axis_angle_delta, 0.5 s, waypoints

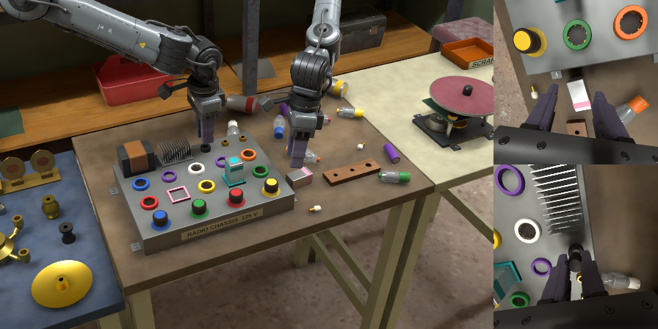R 140 -90 96, 0 0 -100, -100 0 0, 19. L 281 74 84, 12 -16 -98, -92 36 -17, 49. Base. Camera 1131 -442 880, -70 32 -64, 41 91 2

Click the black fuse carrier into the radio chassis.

right position: 0.0 0.0 0.0; gripper: 0.0
left position: 0.7 -0.4 -2.0; rotation: 0.24 0.30 0.92 30.4
base: 0.0 0.0 0.0
